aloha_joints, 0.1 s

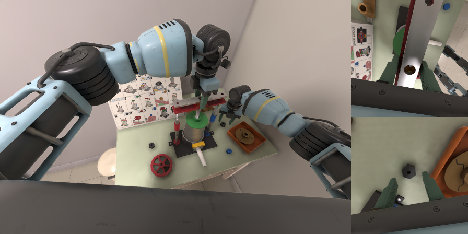R joints 86 29 -75 57 71 -81 -133, 609 -274 54, -1 0 -100, -35 -94 0, 50. L joints 116 -3 -88 66 -85 94 -2, 510 -76 295, -1 -1 -100, -95 -33 1, 41. Torso joints 456. Base. Camera 160 4 616, 64 3 -77, 5 -100 0
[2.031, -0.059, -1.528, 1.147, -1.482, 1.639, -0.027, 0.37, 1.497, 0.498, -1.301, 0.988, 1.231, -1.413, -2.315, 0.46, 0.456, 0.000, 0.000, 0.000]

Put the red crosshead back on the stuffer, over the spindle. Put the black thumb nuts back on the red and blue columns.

[2.031, -0.060, -1.528, 1.150, -1.482, 1.638, -0.024, 0.28, 1.497, 0.498, -1.301, 0.990, 1.231, -1.413, -2.314, 0.46, 0.456, 0.000, 0.000, 0.000]
